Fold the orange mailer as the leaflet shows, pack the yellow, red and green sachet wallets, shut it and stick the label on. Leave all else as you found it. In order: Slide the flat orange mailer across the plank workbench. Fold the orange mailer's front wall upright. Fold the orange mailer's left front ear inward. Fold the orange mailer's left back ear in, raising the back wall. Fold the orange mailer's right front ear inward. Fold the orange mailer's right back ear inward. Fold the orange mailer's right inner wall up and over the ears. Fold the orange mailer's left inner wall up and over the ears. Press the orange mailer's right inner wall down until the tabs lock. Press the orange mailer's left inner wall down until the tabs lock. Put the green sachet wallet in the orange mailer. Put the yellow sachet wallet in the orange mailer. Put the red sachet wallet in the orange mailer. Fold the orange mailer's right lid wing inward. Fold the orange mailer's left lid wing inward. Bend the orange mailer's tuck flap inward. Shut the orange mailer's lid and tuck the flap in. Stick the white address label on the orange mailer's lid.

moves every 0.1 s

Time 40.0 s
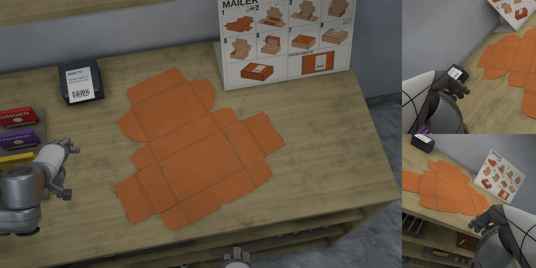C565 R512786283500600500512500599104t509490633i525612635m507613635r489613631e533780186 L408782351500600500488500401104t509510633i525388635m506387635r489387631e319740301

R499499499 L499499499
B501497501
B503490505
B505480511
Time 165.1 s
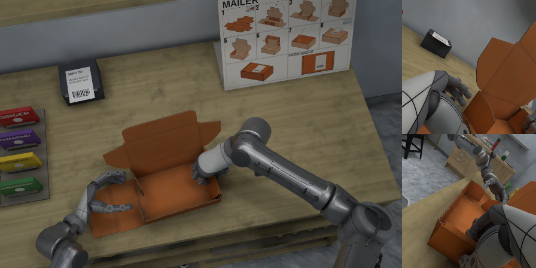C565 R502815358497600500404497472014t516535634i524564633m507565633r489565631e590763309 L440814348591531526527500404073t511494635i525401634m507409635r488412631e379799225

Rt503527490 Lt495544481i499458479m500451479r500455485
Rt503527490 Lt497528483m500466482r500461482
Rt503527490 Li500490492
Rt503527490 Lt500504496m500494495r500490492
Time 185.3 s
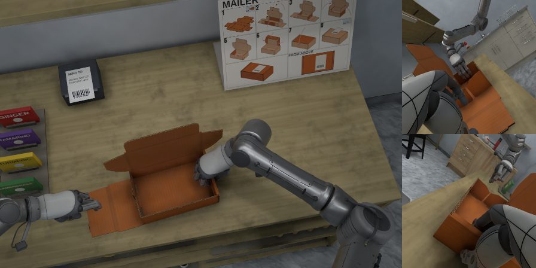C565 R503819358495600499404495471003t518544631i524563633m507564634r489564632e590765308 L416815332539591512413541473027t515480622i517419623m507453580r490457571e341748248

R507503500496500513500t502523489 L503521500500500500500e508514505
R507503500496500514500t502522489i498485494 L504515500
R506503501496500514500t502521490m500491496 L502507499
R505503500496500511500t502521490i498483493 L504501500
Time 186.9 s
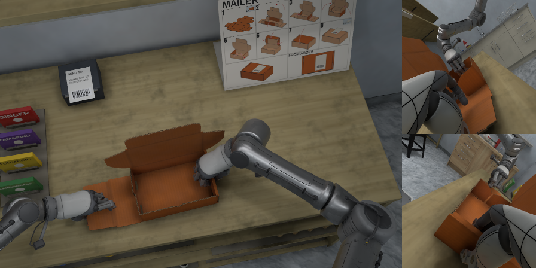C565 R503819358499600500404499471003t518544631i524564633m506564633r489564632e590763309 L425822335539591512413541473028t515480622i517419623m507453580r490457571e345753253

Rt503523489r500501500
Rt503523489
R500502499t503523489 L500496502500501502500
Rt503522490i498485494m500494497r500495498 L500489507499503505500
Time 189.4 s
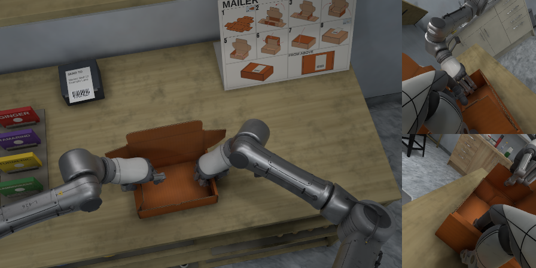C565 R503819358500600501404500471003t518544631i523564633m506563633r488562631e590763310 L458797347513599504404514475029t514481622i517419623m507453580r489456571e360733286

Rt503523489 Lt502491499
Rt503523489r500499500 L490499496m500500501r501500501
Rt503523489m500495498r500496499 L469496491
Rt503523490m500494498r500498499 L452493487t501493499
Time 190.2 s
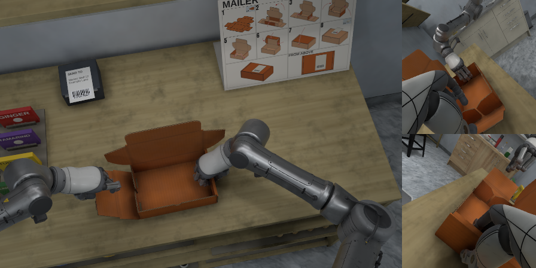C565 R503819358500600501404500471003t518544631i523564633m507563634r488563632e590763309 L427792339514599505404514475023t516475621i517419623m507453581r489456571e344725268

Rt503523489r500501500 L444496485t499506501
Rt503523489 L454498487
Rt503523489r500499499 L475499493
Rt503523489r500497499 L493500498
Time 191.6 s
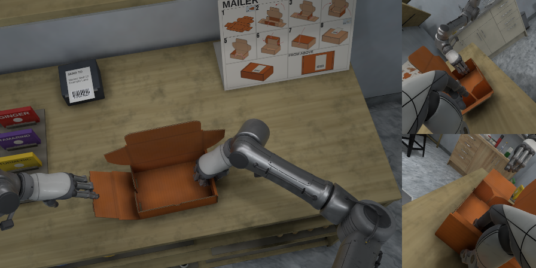C565 R503819358500600501404500471003t518544631i523564633m507563633r489563631e590763310 L412792335513599504404514475091t509506634i521390635m505406635r486418631e338722257

Rt503523489 Lt499504499m501481500r503471501
Rt503523489 Lr502487498
Rt503523489m499495498r500496498
Rt503523489 L499501498500500498500t500497500i500504500m500505500r500502499
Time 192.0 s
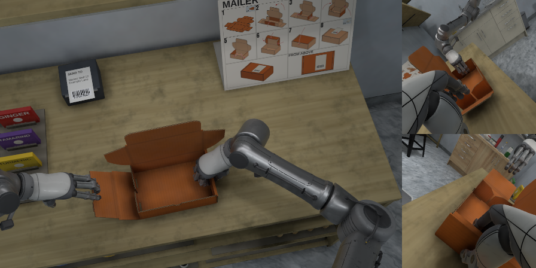C565 R503819358500600501404500471003t518544631i523564633m506563633r489563631e590763310 L412792335513599504404514475104t509510633i525388635m506388635r489387631e338722257

Rt503523489m500494498r500497499 L493505496502497494500t501493500i500507500m500509500r500507500
Rt503523489r500499500 L488509494503494490500t501491500i500510500m500512500r500510500
Rt503523489 L486511493504493488500t502490500i500510500m500511500r500510500
Rt503523488r500498500 L487511494505494487500t502490500i500510500m500511500r500510500
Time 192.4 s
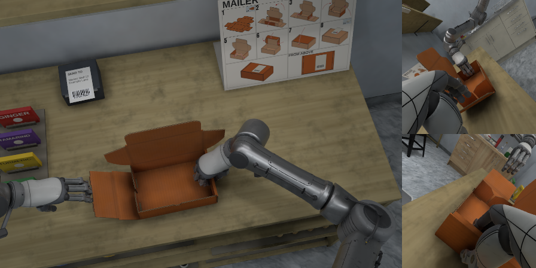C565 R503819358500600501404500471003t518544631i523564633m507563634r489563631e590763310 L408795333525596509408527470084t510500634i525399635m506401635r489398631e335726249

Rt503523488 L489512495505494487500t502490500i500510500m500511500r500510500
Rt503523489m499494497r500499500 L493514496504495487500t502490500i500510500m500511500r500511500e500524484
Rt503523489r500501500 L497518497504497487500t502489500i500511500m500511500r500511500
Rt503523489 L501521500505498487500t502490500i500506500m500505500r500510500
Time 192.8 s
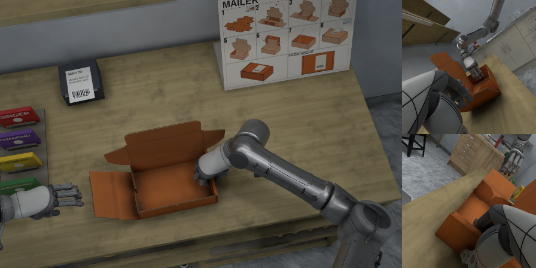C565 R503819358500600501404500471003t518544631i523564633m506563634r488563631e590763310 L405800332540590516416543466061t512488634i525410635m506413635r489410631e335737241

Rt503523489 L504524501506499487500t501497500i500505500m500504500r500505500
Rt503523490m500495498r500496499 L508523501506499487500t500497500i500504500r500503500
Rt503523490 L514519502505500488500t500501500i500501500m500501500e519545497
Rt503523489r500499500 L519512504503500491500t500490499i499505499m500503499e519538501
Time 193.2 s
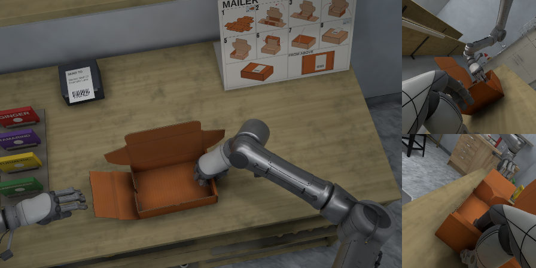C565 R503819358500600501404500471003t518544632i523564633m506563634r488562631e590763310 L409810333558578525428563470047t513482634i525418635m506418635r489417631e341755238

Rt503523489r500501500 L522502505502501495500t500499500i500501500m500501500r500501500
Rt503523489r500502500 L524493506501501497500t500497500i500502500m500501500
Rt503523489r501500500 L524487506501502498500t499503501i500499501m500499501
Rt503523489r500496498 L524487506501503498500
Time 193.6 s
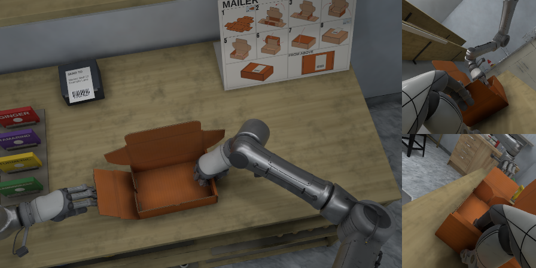C565 R503819358500600501404500471003t518544631i523564633m506563634r488564631e590763310 L417809336562574525432567472042t514478634i525420635m506420635r489418631e345761241

Rt502523489r500495498 L524488507502505497500
Rt502523489r500498500 L525490508502506497500e511506522
Rt502523488m500494497 L525493508501507497500e512505524
Rt502523488r500499500 L526495508501507497500
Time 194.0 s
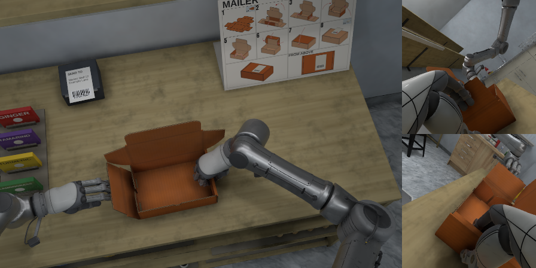C565 R503819358500600501404500471003t518544631i523564633m506563634r489563632e590763310 L429804339568571521432571479045t514480634i524419636m506419636r489418631e349763248

Rt502523489r500502500 L526497507501506497500
Rt502523489 L526498507501505497500m501499500
Rt502523489r500499500 L526500506501503496500
Rt502523489m500495498r500495498 L526503506m501499499e516511513
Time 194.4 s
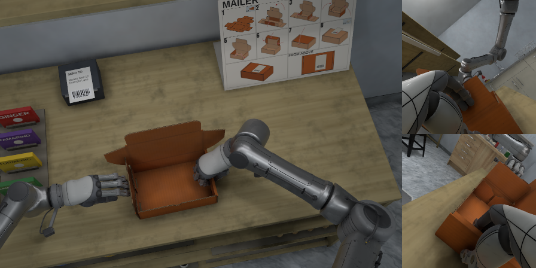C565 R503819358500600501404500471003t518544631i523564633m506563633r489564632e590763310 L440803342573567517435575485045t514480634i524419636m507419636r489418631e356768255

Rt502523489 L525507505500500498500e515510512
Rt502523489r500499500 L523508504500499501500m499500500e511505512
Rt502523489 L517507503498499508500e500490514
Rt502523489 L511504502497500516500i501496501e491472520
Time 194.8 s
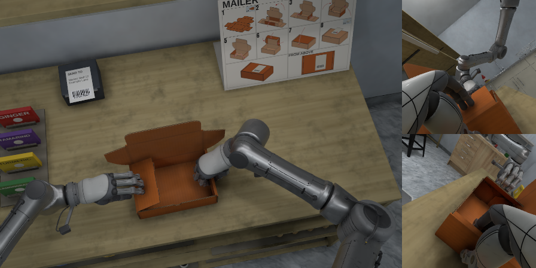C565 R503819358500600501404500471003t518544631i523564633m506563633r489563632e590763310 L449806344571569516433573484045t514480634i524420636m506419635r489418631e359769260

Rt502523489r500501500 L507504501496500519500i501498500e488462524
Rt502523489 L506505500496500520500i500500499
Rt502523489 L506506500496500520500i500501500
Rt502523489r500497499 L505505501496500518500
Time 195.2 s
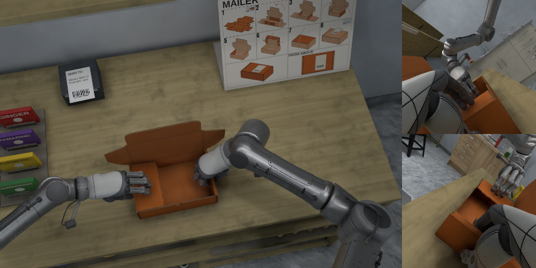C565 R503819358500600501404500471003t518544631i523564633m506563634r489564632e590763310 L451809345549586511416551481046t514480634i525419635m506418635r489418631e355752270

Rt502522489r500496498 L503503500
Rt502523489r500498499 L500501499499499504500m501501501
Rt502523489i499484493r500499500
Rt502523489 L500500499i500501499m501502500
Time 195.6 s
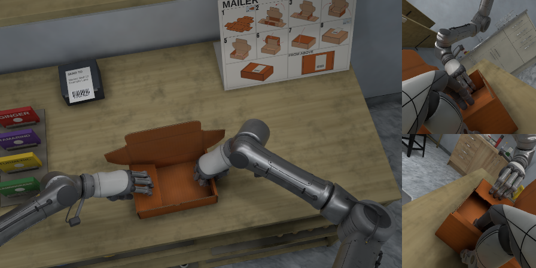C565 R503819358500600501404500471003t518544631i524564633m506563633r489563631e590763310 L451810345541591509412542479046t514480634i525418636m507417636r489418631e354746275

Rt502523489
Rt502523489r500501500 L501501499500501502500i499501499m500503499
Rt502523489 L502503499499501507500
Rt502523489r500499500 L504506500497500512500
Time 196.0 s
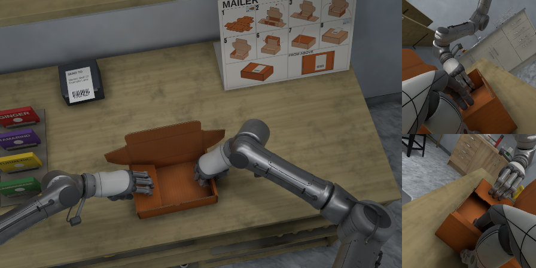C565 R503819358500600501404500471003t518544631i524564633m506563634r489564631e590763309 L451811345537592508410538480045t514480634i524419635m507418635r489418631e355743277

Rt502522490i498485494r500496498 L505506500497500514500e512467528
Rt502522490 L505507500497500515500i500500501m499502500
Rt502523489i498484493r500499500 L504507500497500515500
Rt502523489r500499500 L504509500497500515500
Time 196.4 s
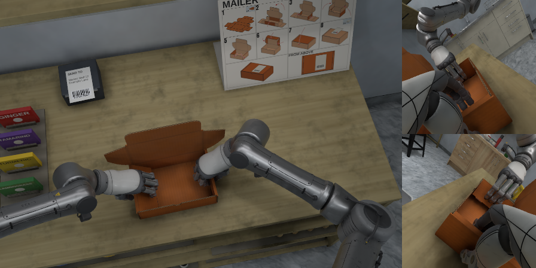C565 R503819358500600500404500471003t518544631i523564633m506563633r489563631e590763310 L452814345518598504404518478045t514480634i524419636m506419635r489418631e360730288

Rt502523489 L504510500497500515500i501501500
Rt502523489r500499500 L504509500497500513500
Rt502523489 L502505500498500508500
Rt502523489r500500501 Lm500500501
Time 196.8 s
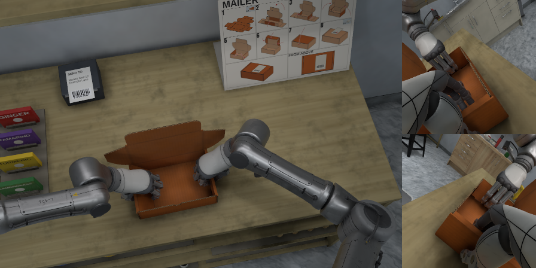C565 R503819358500600500404500471003t518544631i523564633m506563634r489563632e590763310 L453818345501600500403501478044t514480634i525419636m506420635r489418631e367726294

Rt502523489r500501500
Rt502523489r500502500 L500499499
Rt502522490i500485494r500500499 Lt501497500i500503500m500501500r500502500
Rt502522490r500496498 L499500499t501495500i500506500r500505500
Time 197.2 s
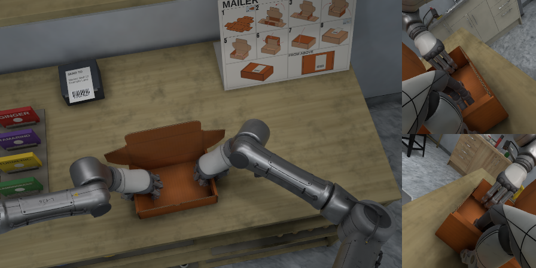C565 R503819358500600501404500471003t518544631i523564633m506563634r489564632e590763309 L453818345500600500402500478044t514480634i525419636m506420636r489418631e367726294

Rt502522490r500495498 L497501499t501495500i500501500
Rt502523489i498484493r500498500 L497501499t501492499i499504499m500504499r500506500
Rt502523489 L497501499t501480495i498511497m500507498
Rt502523489r500499500 L497501498t503470490i498519495m500510497
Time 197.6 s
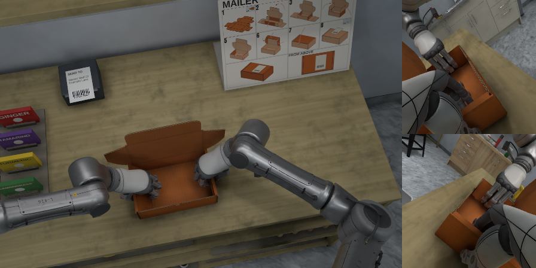C565 R503819358500600501404500471003t518544631i524564633m506563633r489563631e590763310 L452819345500600500403500478034t515473634i525424635m506423635r489425631e367726294

Rt502523489r500501500 L497501498t502471490e501499501
Rt502523489 L499500499t501473490i499514496m500508498r500502500
Rt502524489 L501499500t500477492m500506499r500505500
Rt502523489i498485494r500496499 L501499499t500478492i499508498m500506499r500506500
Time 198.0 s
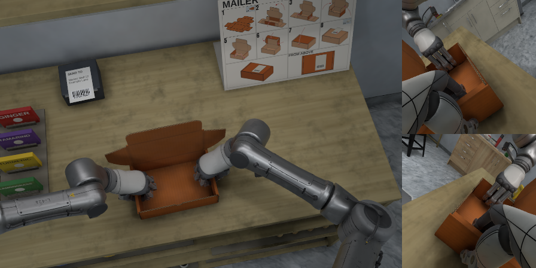C565 R503819358500600501404500471003t518543631i524563633m506563633r489564631e590763309 L450819345500600499403500478010t517461631i524437632m506433632r489427631e366725293

Rt502523489r500496498 L501499499t499478492i500507499m500505500r500506500
Rt502524489r500499500 L501500499t499479492i500509498m500504500r500505500
Rt502524489r500501500 L500501499t499478491i499511496m500504499r500504500
Rt502524489r500500501 L500501499t499477491i498512496m500505499r500504500
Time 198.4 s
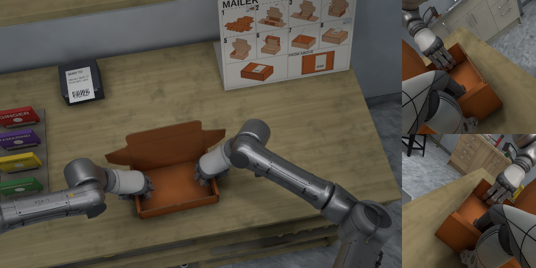C565 R503819358500600501404500471003t518543631i523563633m506563633r488563631e590763309 L449819345500600500403500478004t517458631i524438633m506437633r489435631e365725293

Rt502524489 L499502499t498477490m500506498r500503500
Rt502523489r500497499 Lt498477491i499513496m500507498r500503500
Rt502524489r500502500 Lt498477490i499515495m500508497r500505498
Rt502524489 Lt497477490r500506498
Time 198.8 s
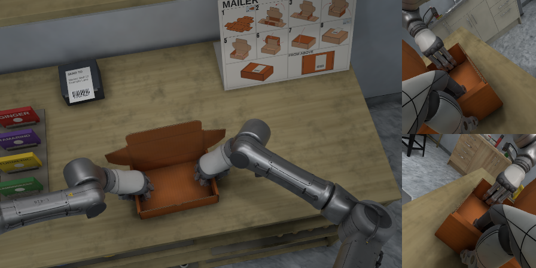C565 R503819358500600501404500471003t518543631i523563633m506563633r488564632e590763309 L449819345500600500402500478004t517458632i525438634m507438633r489437632e365725293

Rt502524489r500501500 Lt497477490
Rt502523489r500496498 Lt497476490i497514495m499508497
Rt502523489m500496499r500495498 Lt496476490i497513495
Rt502523489 Lt496476489m499508496
Rt502524489m500495498r500499500 Lt496476489
Rt502524489 L499504499t495476489r500505498
Rt502524489 L499507499t495476489
Rt502524489r501500500 L499510499t494477490m500508496
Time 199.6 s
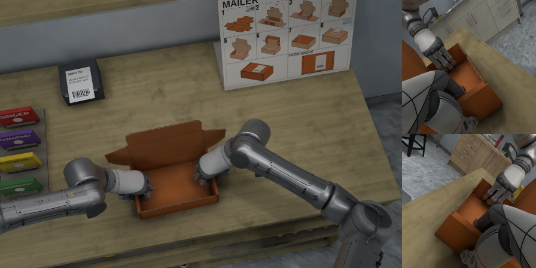C565 R503819358500600501404500471003t518543631i523563633m506563634r488563631e590763310 L449819345500600500402500478003t517458632i524439634m506438633r489438631e365726293

Rt502524489 Lt494477489
Rt502524489 Lt503474488i498514494m500505498
Rt502524489r500499500 L498505499t503474488
Rt502524489 L498503498t503474488
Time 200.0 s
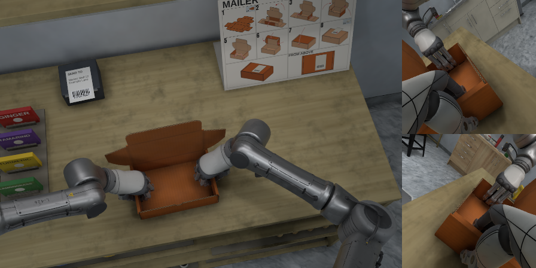C565 R503819358500600501404500471003t518543631i523563633m506563634r489563631e590763310 L449819345500600500402500478003t517458632i524439634m506438633r489438631e365726293

Rt502524489 L499503499t502474488m500506498
Rt502524489r499501500 Lt502474488
Rt502524489 Lt502474488
Rt502524489 Lt502474489
Rt501516494i499490497m500497499r500498499 Lt501483493i499509496m500504498r500503499
Rt500504499i500498499m500499500r500499500 Lt500496499i500502500m500501500r500501500
Rt500499500i500501500m500501500r501500500 Lt500501500i500499500m500499500r500499500
Rr500502500
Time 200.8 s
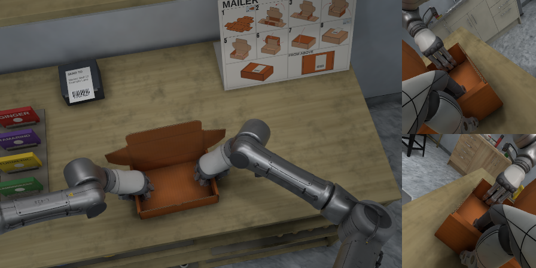C565 R503819358500600501404500471006t517541632i523564633m506563634r488563631e590763310 L449819345500600500402500478006t517459632i525437635m507437634r489437632e365726293

Rt500500499i500501500m500501500r500502500 Lt500501500m500499500r500499500
Ri500501500m500501500r500502500 Li500499500m500499500r500499500
Rt500497500i500504500m500504500r500504500 Lt500503500i500497500m500496500r500496500
Rt498489501i500511501m500510500r500510500 Lt498510500i500491500m500491500r500491500
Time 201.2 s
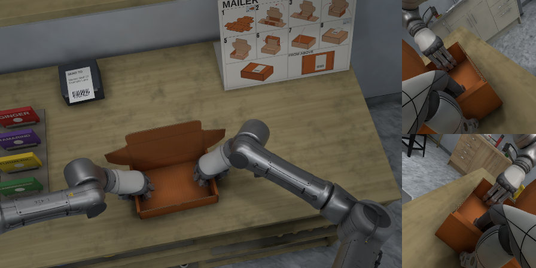C565 R503820358500600500404500471010t517540632i523567634m507566634r489566631e590763309 L449820345500600500402500478010t517461632i525435634m507435634r489435632e365726293

Rt497483502i501516501m500514501r500511500 Lt498514501i500485500m500486501r500490499
Rt498487502i501515501m500513501r500509500 Li500485500m500490501r500490500
Rt499494501i501507501m500509501 Lt499506501r500494500
Ri501499501m500504501 Li500500501m500500501r500496500
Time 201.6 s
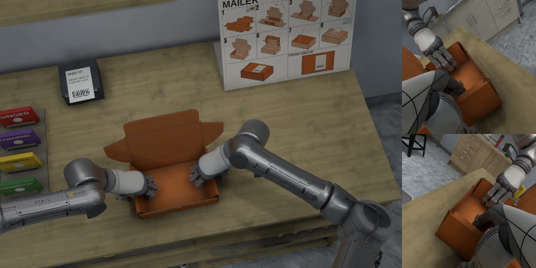C565 R503820358500600500404500471042t514524634i524584635m507582635r489578631e590763309 L449820345500600500402500478038t514475633i525418635m507422635r489423631e365726293

Ri500496500m500497500 Li500504501
Ri500496500m500495500 Lr500500499
Ri500496500m500495500 Lr500501500
Ri500496500
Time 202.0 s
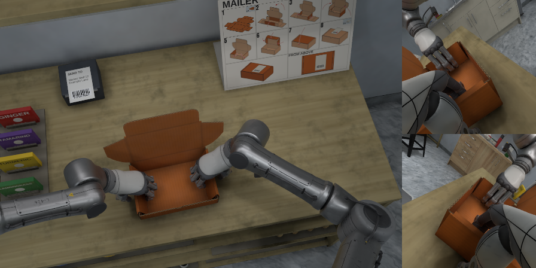C565 R503820358500600500404500471039t514525634i525580636m507579635r488578631e590763309 L449820345500600500402500478037t514475634i525422636m507422635r489422631e365726293

R500495499m500497500 L499495498i500501500m499502500
R500483499 L499484498i500502500
R500469499i500498500 L500470499
R500457499 L500457499e493472498
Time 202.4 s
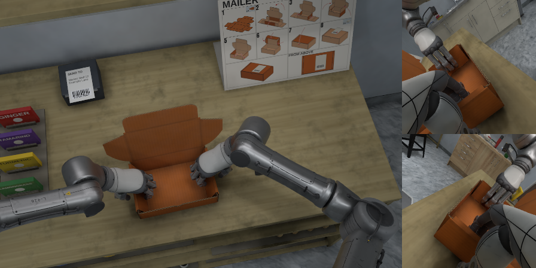C565 R503814358500600501404500471037t514525634i525578636m507577636r489578631e591760310 L449814345500600500402500478036t514475634i525423636m506423636r489422631e364722292

R504451499500502500500 L497451498500497500500e493467497
R516454502499507500500 L488454496500492500500m501501499
R527462506499513500500m500501500 L480463495500486500500m501500500
R535476507499517500500 L475477494500483500500i500499500
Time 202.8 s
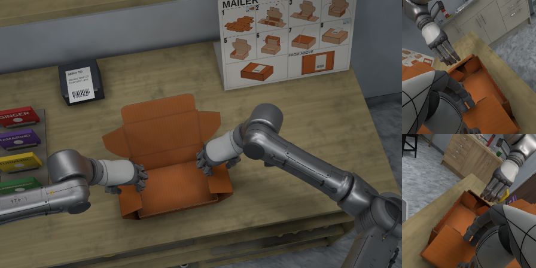C565 R507797359500600500403500478036t514525634i525577636m507576636r489578631e599751310 L446797344500600500405500470035t514475634i525424636m506424635r489422631e357710287

R539483508500519500500 L474485494500481500500m500499500
R540487508500519500500 L473489494500481500500
R540487509500519500500 L473489495500481500500
R540487509500519500500 L473489494500481500500
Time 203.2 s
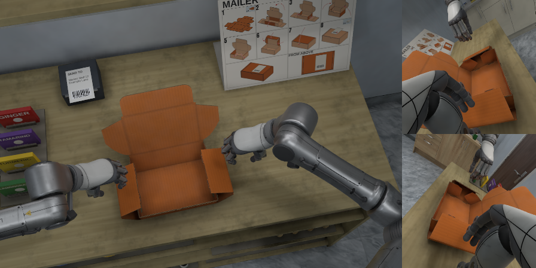C565 R526789363500600500400500508036t514525634i525577636m507577636r489578631e611745301 L433790342500600500418500442036t514475634i525423636m507423635r489422631e348710276

R540487509500519500500 L473490494500481500500
R540486509500519500500 L473490494500481500500
R536488507500517500500 L473489494500481500500
R521493503500510500500 L473489495500481500500
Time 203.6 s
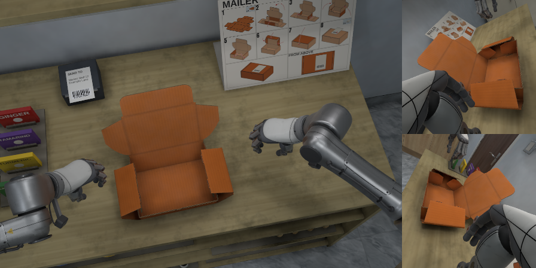C565 R542783367499600500406499535036t514525634i525577636m507577636r489578631e620738292 L422785340500600500438500422036t514475634i525423636m507423635r489422631e341711265

L472489495500481500500
R499499500 L472490495500481500500e491496481
L476491495500484500500e494495485
L487494496500491500500e498496493
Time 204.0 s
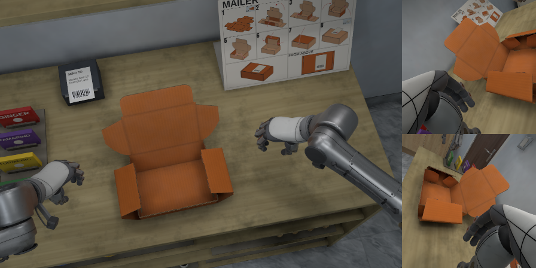C565 R544783368499600500407500537036t514525634i525577636m507577636r489578631e621738291 L412782339500600500458500409036t514475634i525423636m507423635r489422631e337710256

L496497498
hold
hold
hold
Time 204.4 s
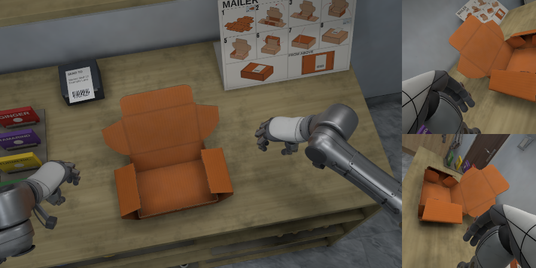C565 R544783368500600500407500537036t514525634i525577636m507577636r489578631e621738291 L410781338500600500463500407036t514475634i525423636m507423635r489422631e337709255

hold
R500498498
hold
R500499498
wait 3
Lt499504501i501494500m500498500
